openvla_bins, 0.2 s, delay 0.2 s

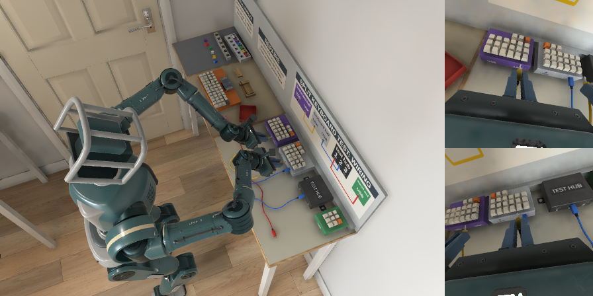R 229 62 1514, 74 9 67, 37 78 -50, 9. L 180 -43 1600, 74 9 67, 36 79 -50, 10. Base. Camera 1406, -3 -53 -85

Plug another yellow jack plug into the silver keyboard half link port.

128 128 128 128 128 128 0 131 133 138 127 127 130 1 128 128 128
